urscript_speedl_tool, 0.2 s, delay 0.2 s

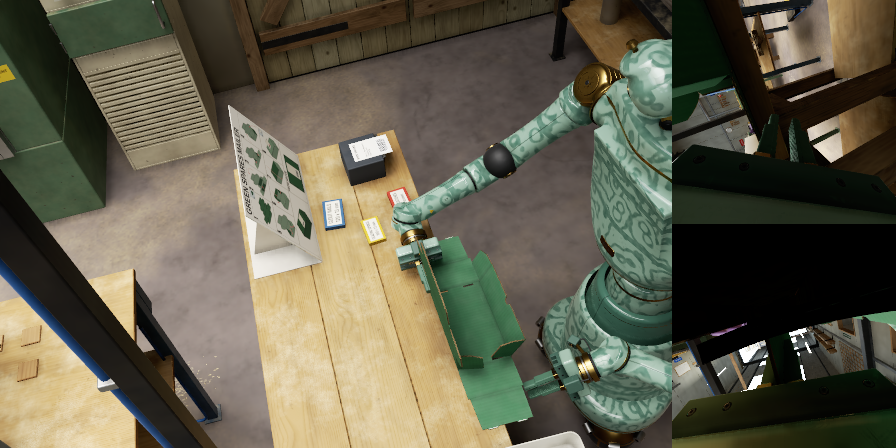R 21 1468 944, 21 17 -96, 98 -6 20, 3. L 232 1551 693, -92 36 -16, 39 83 -41, 17. Base. Camera 2316, -12 78 62, 99 15 0

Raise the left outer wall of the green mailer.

speedl(in_tool([0.000, 0.000, 0.000, 0.00, 0.00, 0.00]), a=5) # right
rq_move(255) # right
speedl(in_tool([-0.012, -0.025, 0.058, 0.01, 0.00, -0.01]), a=5) # left
rq_move(217) # left
set_base([0.000, 0.000, 0.00])
